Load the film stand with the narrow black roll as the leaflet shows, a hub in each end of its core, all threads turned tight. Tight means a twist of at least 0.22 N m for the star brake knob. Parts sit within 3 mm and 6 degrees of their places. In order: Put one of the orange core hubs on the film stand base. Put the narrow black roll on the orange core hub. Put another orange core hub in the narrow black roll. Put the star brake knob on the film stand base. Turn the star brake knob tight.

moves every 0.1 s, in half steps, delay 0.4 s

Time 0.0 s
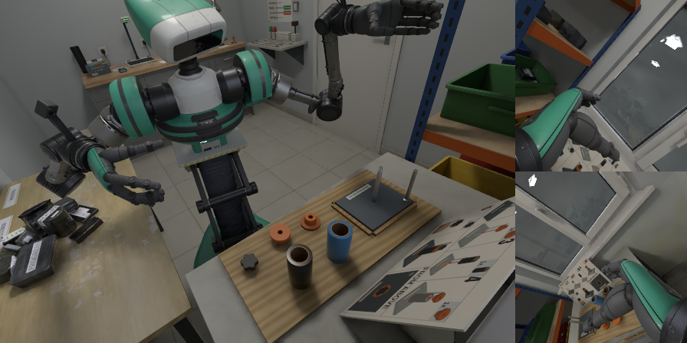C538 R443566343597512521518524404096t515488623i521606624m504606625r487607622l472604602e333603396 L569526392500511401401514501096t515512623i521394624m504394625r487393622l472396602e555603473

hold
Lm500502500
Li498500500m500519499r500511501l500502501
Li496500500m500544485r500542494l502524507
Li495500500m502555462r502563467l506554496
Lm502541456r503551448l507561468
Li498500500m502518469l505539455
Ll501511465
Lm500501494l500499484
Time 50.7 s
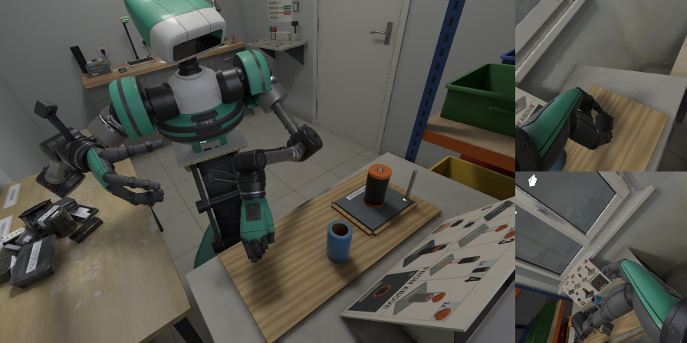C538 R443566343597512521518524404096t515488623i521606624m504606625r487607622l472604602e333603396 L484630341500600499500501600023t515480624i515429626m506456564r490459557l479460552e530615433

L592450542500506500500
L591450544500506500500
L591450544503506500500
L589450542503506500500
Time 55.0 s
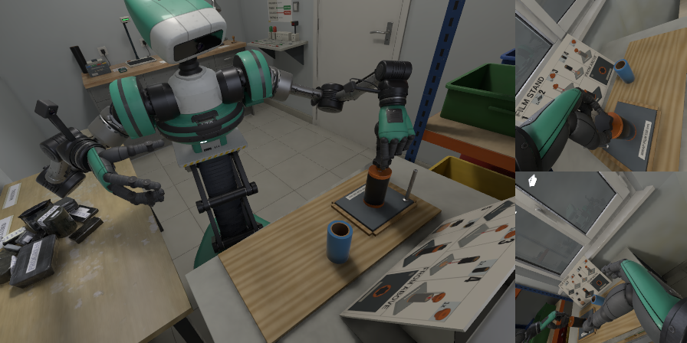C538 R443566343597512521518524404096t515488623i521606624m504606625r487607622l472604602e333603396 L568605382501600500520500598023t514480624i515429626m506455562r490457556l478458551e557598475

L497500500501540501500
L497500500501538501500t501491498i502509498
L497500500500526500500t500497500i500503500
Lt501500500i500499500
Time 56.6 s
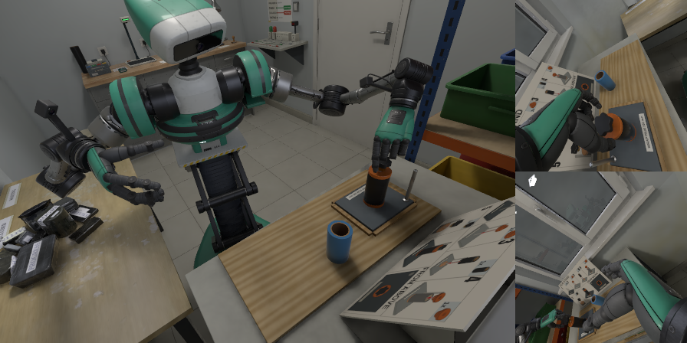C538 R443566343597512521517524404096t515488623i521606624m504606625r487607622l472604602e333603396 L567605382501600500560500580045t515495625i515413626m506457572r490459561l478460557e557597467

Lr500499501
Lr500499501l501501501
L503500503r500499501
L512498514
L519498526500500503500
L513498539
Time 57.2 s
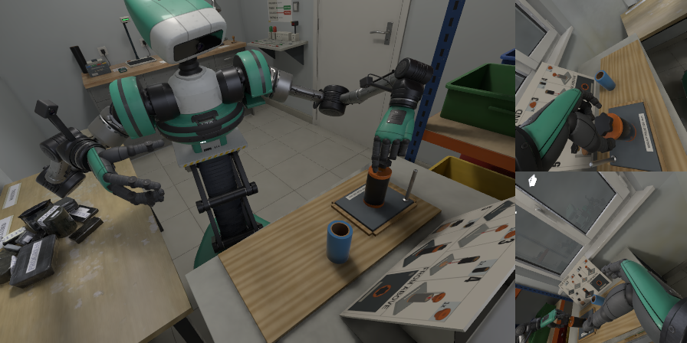C538 R443566343597512521518524404096t515488623i521606624m504606625r487607622l472604602e333603396 L567605382501600500560500580044t515494625i515413626m506457574r490460565l478460559e557597467

L497500547
L499498551
L513498548i500506500
L532500536i499507500
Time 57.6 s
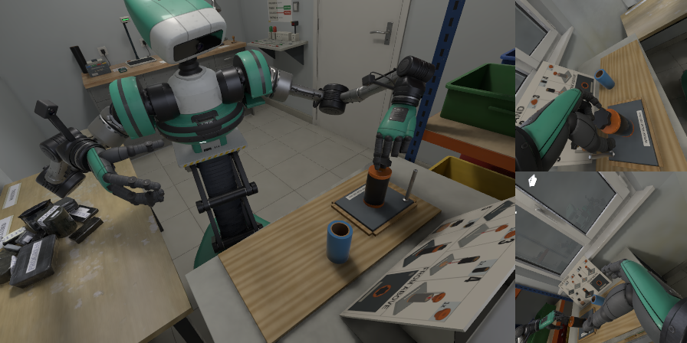C538 R443566343597512521518524404096t515488623i521606624m504606625r487607622l472604602e333603396 L570604386499600499560501580046t515494625i515410625m506457574r490460566l479461560e558596470

L546500518i499507500
L549502494i498506500
L543502472
L524502457
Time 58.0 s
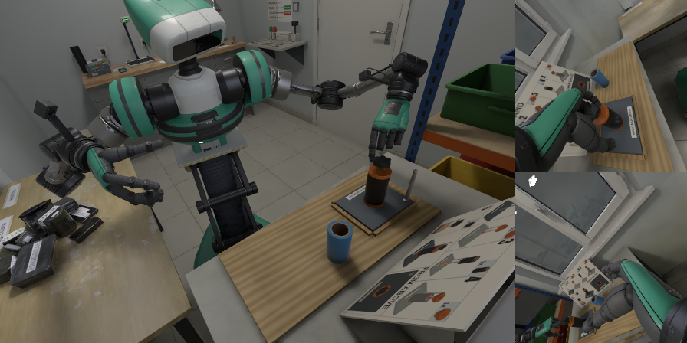C538 R442566343597512521518524404096t515488623i521606624m504606625r487607622l472604602e333603396 L572604396499600500560501580046t515494625i517410625m506457574r490460566l479461560e558596479

L504500452i498496500
L480500457i498493500
L462502467i499489500
L449502485i500486500
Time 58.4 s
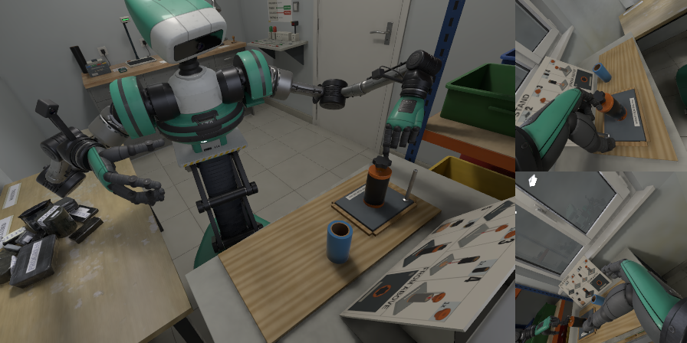C538 R443566343597512521517524404096t515488623i521606624m504606625r487607622l472604602e333603396 L580604392499600500560501580041t515494625i515421625m506457574r490460566l479461560e559594472

L439500503i501484500
L446500529i503492500
L470496543i503499501
L499500548i502503501
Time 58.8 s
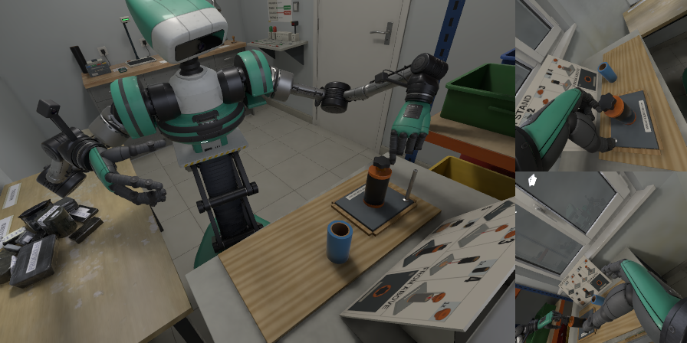C538 R444566343597512521517524404096t515488623i521606624m504606625r487607622l472604602e333603396 L577605385499600499558501581044t515494625i512414625m506457574r490460566l479461560e558595468

L520502540i500506501
L535502527i499508500
L546500513i498510500
L548502490i498508500
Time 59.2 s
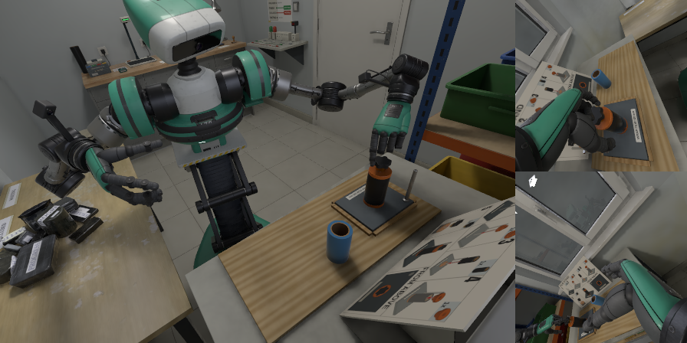C538 R442566343597512521518524404096t515488623i521606624m504606625r487607622l472604602e333603396 L569604391500600500559500580048t515494625i515406625m506457574r490460566l479461560e558596474

L543504469
L523504453i497500500
L500502450i497496499
L475500457i497493499
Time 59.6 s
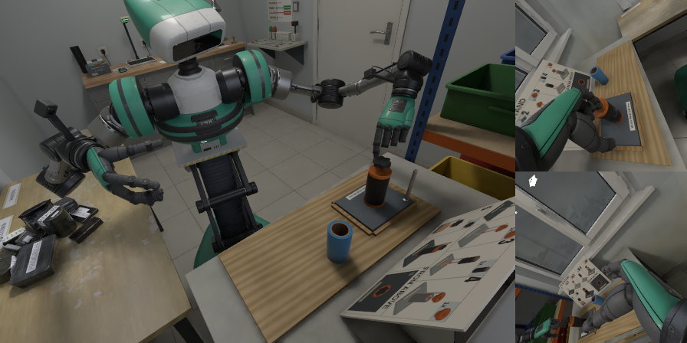C538 R442566343597512521518523404096t515488623i521606624m504606625r487607622l472604602e333603396 L576604397499600500560501580044t515494625i517415626m506457574r490460566l479461560e558595479

L459500470i499488500
L447500489i500484500
L438500508i500483500
L449500531i502493500
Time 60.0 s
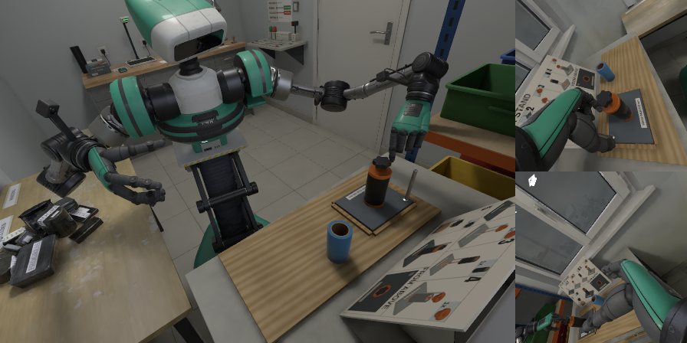C538 R443566343597512521518524404096t515488623i521606624m504606625r487607622l472604602e333603396 L580605388499600500559501581038t515494625i514425625m506457574r490460566l479461560e559594468

L476496546i503500501
L504500548i503503501
L524502539i501506501
L539502523i500509501
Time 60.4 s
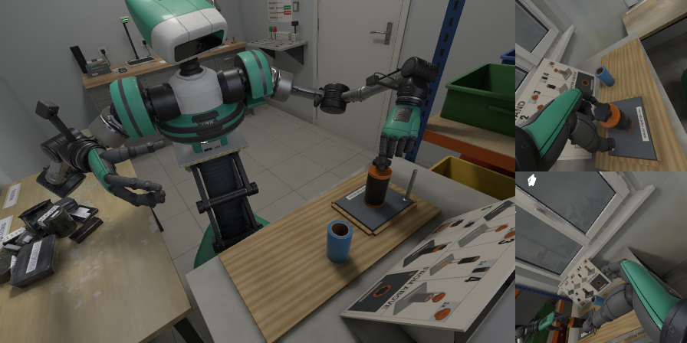C538 R442566342597512521517524404096t515488623i521606624m504606625r487607622l472604602e333603396 L570605388500600500559500581048t515494625i513405624m506457574r490460566l479461560e558596472

L547502506i498510500
L548502484i498508500
L539504465i496503499
L517502453i497499500
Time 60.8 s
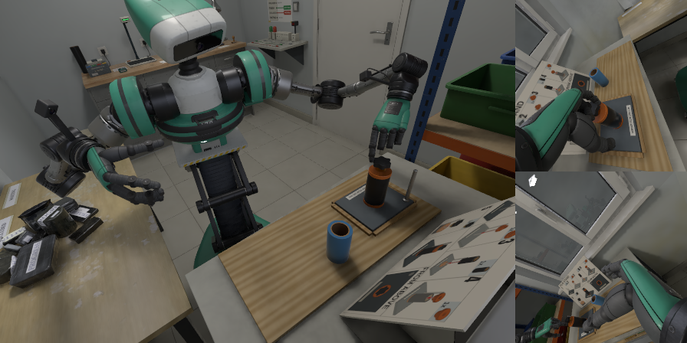C538 R443566343597512521518524404096t515488623i521606624m504606625r487607622l472604602e333603396 L573605396499600499560501580047t515494625i518408626m506457574r490460566l479461560e558595479

L494502451i497496500
L470502458i498492500
L455502472i499488500
L443502493i500484500
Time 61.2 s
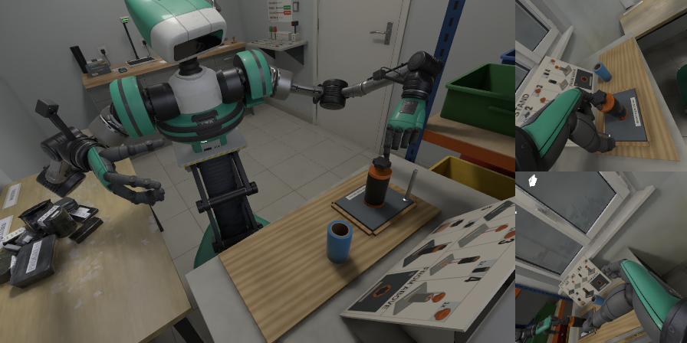C538 R443566343597512521517524404096t515488623i521606624m504606625r487607622l472604602e333603396 L580605391499600500560501580040t515494625i515421625m506457574r490460566l479461560e559594472

L438500516i500483499e500506535
L456498538i503497500
L483496547i503501500
L510502545i502504501
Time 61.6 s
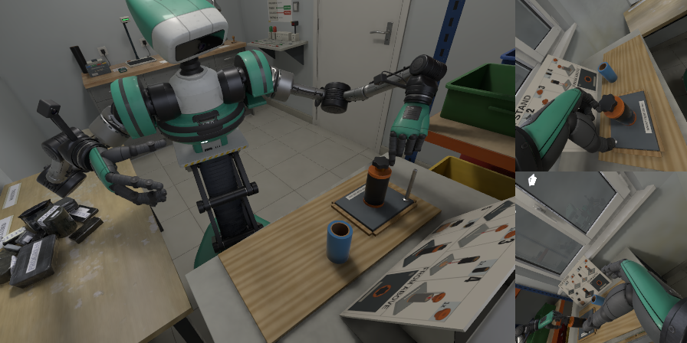C538 R444566342597512521517524404096t515488623i521606624m504606625r487607622l472604602e333603396 L575606385499600499558501581046t515494625i512409625m506457574r490460566l479461560e558595469

L528502534i501506501
L542502517i500509501
L548502501i498510501
L546504480i496508500
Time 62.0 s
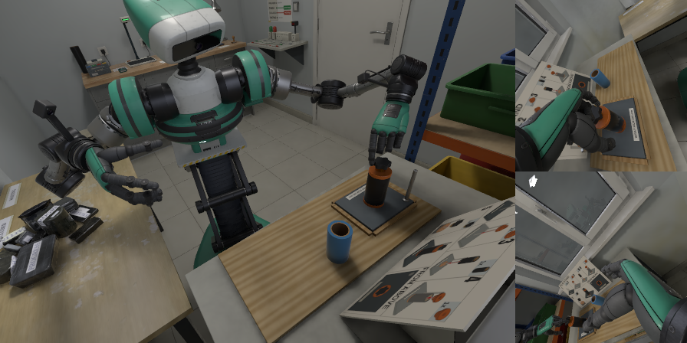C538 R442566343597512521518523404096t515488623i521606624m504606625r487607622l472604602e333603396 L570605394500600499560501580049t515494625i515404624m506457574r490460566l479461560e558595479

L536504459
L511502450i497498500
L489500451i498495500
L466500463i498491500
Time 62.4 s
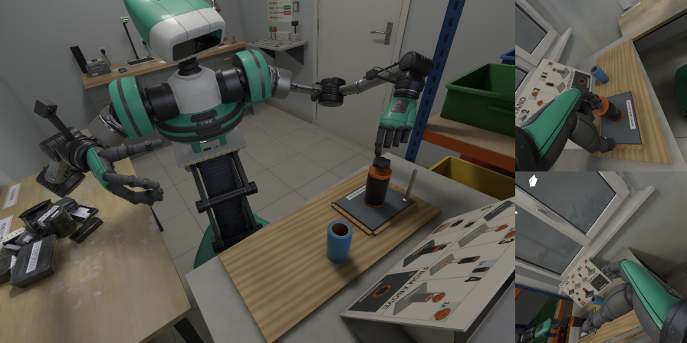C538 R442566343597512521518523404096t515488623i521606624m504606625r487607622l472604602e333603396 L577605396499600500560501580043t515494625i517416626m506457574r490460566l479461560e559594479

L453502477i500487500
L443500499i500485500
L440500515i502488499
L460498498i504500500
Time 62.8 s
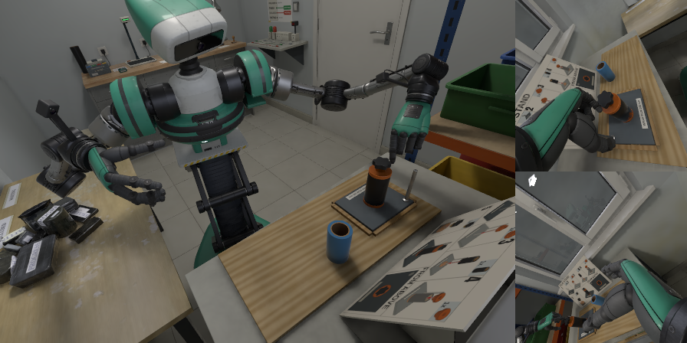C538 R443566343597512521517524404096t515488623i521606624m504606625r487607622l472604602e333603396 L579605387499600500559501581039t515494625i513424625m506457574r490460566l479461560e559594469

L479500472i503502501
L495504468i501504501
L499504483i500505501
hold
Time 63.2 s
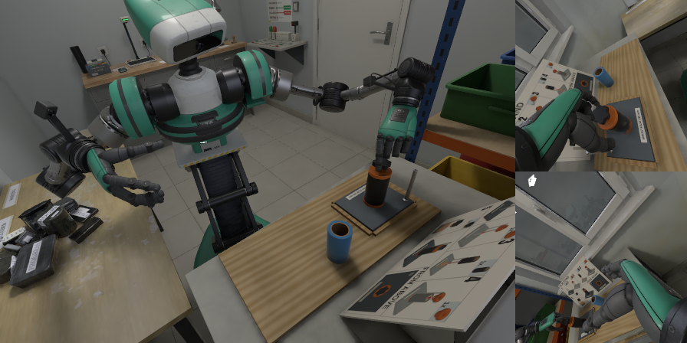C538 R442566343597512521517524404096t515488623i521606624m504606625r487607622l472604602e333603396 L570606387500600500559500581048t515494625i514406625m506457574r490460566l479461560e558595472

hold
hold
hold
L501500499501474499500t500497500i500503500
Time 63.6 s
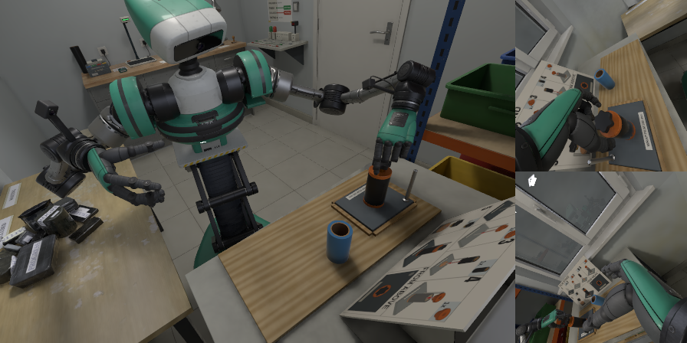C538 R443566343597512521518524404096t515488623i521606624m504606625r487607622l472604602e333603396 L569606382499600500560500580045t515494625i515411626m506457574r490460566l479461560e558596468

L499498499501448499500
L499498501500436497500t500497500
L499498501499438499500t500497500i499503500
L500498500500438500500t500497500
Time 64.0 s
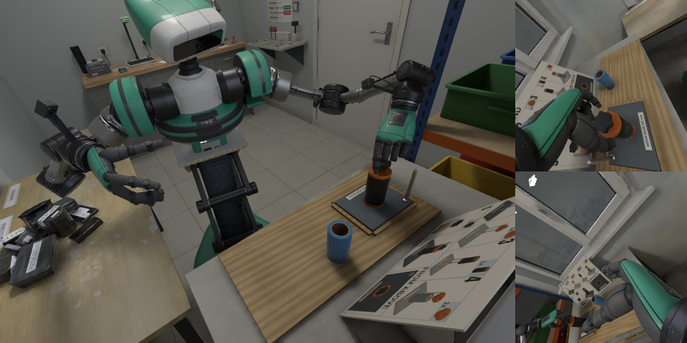C538 R443566343597512521517524404096t515488623i521606624m504606625r487607622l472604602e333603396 L569606382500600500555500584044t515494625i515413626m506457574r490460566l479461560e558596469

L501498499500436500500t500497500i500503500
L501500499500436500500t500499500i500501500
L500500500499436499500t501492499i501508499m500500499r500500499l500499498
L501500501500436500500t501500500i500501500m500500501r500500501l500500499
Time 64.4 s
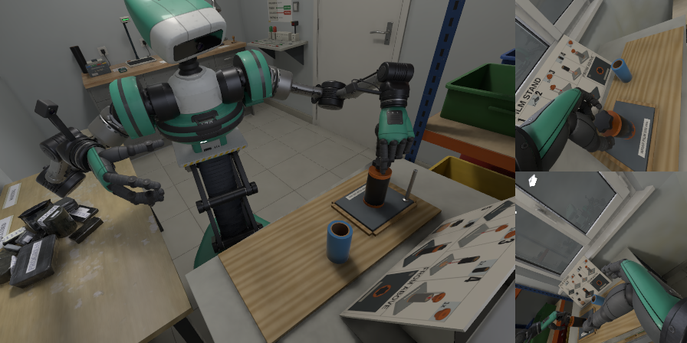C538 R443566343597512521518524404096t515488623i521606624m504606625r487607622l472604602e333603396 L568606382500600500518500598039t515490625i515416626m506457574r490460566l479461560e558596477

L500498500500436500500t501490499i501510499m500500499r500500499l500500499
L500498500500436500500t500503500i500497500m500500501r500500501l500500501
L500500500500440500500t499499500i500502500
L500500500500462500500t499497500
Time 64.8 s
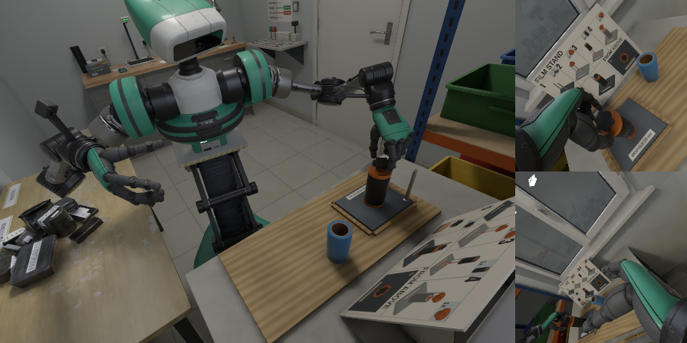C538 R443566343597512521518524404096t515488623i521606624m504606625r487607622l472604602e333603396 L569606382500600500467500594031t515485624i515422625m506457574r490460565l479461559e558594482

Lt500495500i499500500
L500498500500498500500i500499500
Lt500496500
hold
